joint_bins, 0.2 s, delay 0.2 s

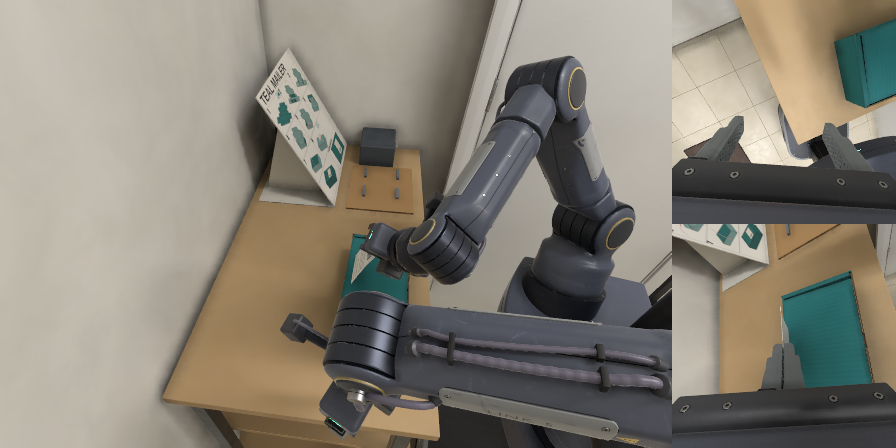R joints -38 47 22 85 113 -93 -14, 462 26 174, 47 -51 -72, -87 -14 -47, 0. L joints 7 8 1 98 -11 71 -19, 415 286 173, 3 -17 -98, -27 -95 15, 90. Torso joints 420. Base. Camera 387 474 680, 23 -68 -70, -95 -33 0

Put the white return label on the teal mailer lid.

128 128 128 128 128 128 128 0 128 128 128 128 128 128 128 210 128 128 128 128
